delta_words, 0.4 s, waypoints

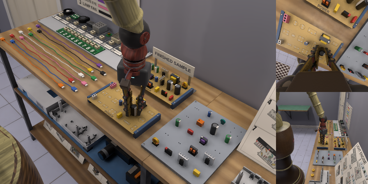R -7 633 646, 0 100 0, 97 0 -25, 20. Camera 668, 1 65 76, 100 -1 0

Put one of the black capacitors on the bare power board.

R right 0 open 15
